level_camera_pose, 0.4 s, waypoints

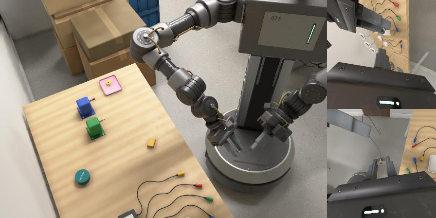R 226 1153 652, 58 68 -45, -61 0 -79, 24. L 279 1096 632, -65 58 -49, 74 64 -22, 0. Camera 1383, -3 81 59, 100 3 0
R556788413558568455439500421024 L570774408435558451574564478000

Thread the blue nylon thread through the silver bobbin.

R556788413557568455438500421016 L570774408435559451574564479000
